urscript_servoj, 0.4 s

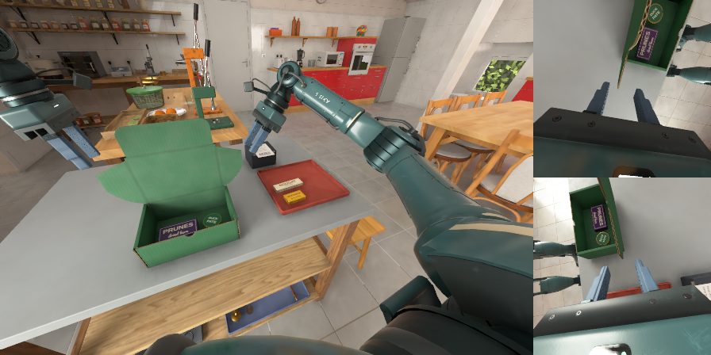R joints 86 41 -62 68 -73 94 -55, 568 -208 212, 4 57 -82, 100 -8 0, 44. L joints 115 21 -107 49 121 -95 -66, 592 171 250, -1 -18 -98, -100 7 0, 44. Torso joints 324. Base. Head -26 36. Camera 108 -38 447, 73 -35 -59, -43 -90 0
servoj([1.5082, 0.7194, -1.0854, 1.1867, -1.2676, 1.6372, -0.9593]) # right
rq_move(152) # right
servoj([2.0012, 0.3649, -1.8611, 0.8529, 2.1187, -1.6654, -1.1568]) # left
rq_move(153) # left
set_torso([0.324])
set_base([0.000, 0.000, 0.0000])
set_head([-0.4495, 0.6311])

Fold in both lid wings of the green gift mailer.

servoj([1.4771, 0.7041, -1.0933, 1.2053, -1.2766, 1.5999, -0.9448]) # right
rq_move(194) # right
servoj([1.9701, 0.3721, -1.8576, 0.8800, 2.1018, -1.6288, -1.1451]) # left
rq_move(193) # left
set_base([0.000, 0.000, -0.0001])
set_head([-0.4480, 0.6310])
